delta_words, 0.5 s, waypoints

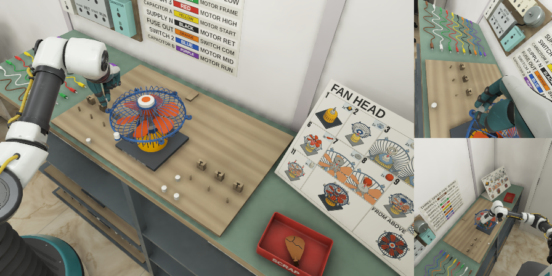R -273 554 669, 0 100 1, -17 -1 99, 4, tips 15 36 124, 24 55 126, 6 57 125, -10 43 56, -22 41 51. Base. Camera 731, 1 72 69, 100 -1 0

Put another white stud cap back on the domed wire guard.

R down 21 tipaway 0 close 4t501511496i498494497m500494497r500500500l500500500 B500500500
